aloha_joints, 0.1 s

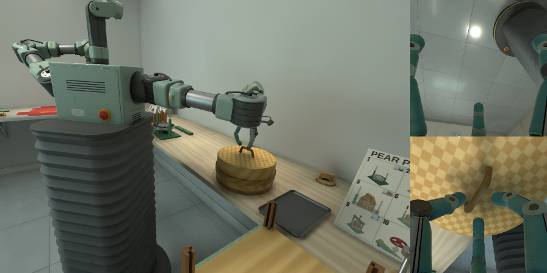R joints 102 118 -94 117 -133 120 1, 178 -590 188, 0 0 -100, -73 68 0, 40, tips 0 -28 147, 24 14 147, -24 14 147. L joints 128 60 -105 120 -106 120 -72, 377 298 350, 0 0 -100, 0 -100 0, 142, tips 0 82 147, 71 -41 147, -71 -41 147. Torso joints 416. Base. Camera -705 -513 490, 94 13 -30, 15 -99 5
[2.231, 1.049, -1.829, 2.088, -1.844, 2.088, -1.257, 1.00, 0.000, 0.082, 0.147, 0.071, -0.041, 0.147, -0.071, -0.041, 0.147, 1.773, 2.055, -1.646, 2.034, -2.327, 2.102, 0.015, 0.28, 0.000, -0.028, 0.147, 0.024, 0.014, 0.147, -0.024, 0.014, 0.147, 0.416, 0.000, 0.000, 0.000]

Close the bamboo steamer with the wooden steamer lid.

[2.230, 1.050, -1.829, 2.088, -1.845, 2.087, -1.257, 1.00, 0.000, 0.082, 0.147, 0.071, -0.041, 0.147, -0.071, -0.041, 0.147, 1.750, 1.993, -1.517, 2.091, -2.333, 2.248, 0.048, 0.28, 0.000, -0.028, 0.147, 0.024, 0.014, 0.147, -0.024, 0.014, 0.147, 0.416, 0.000, 0.000, 0.000]
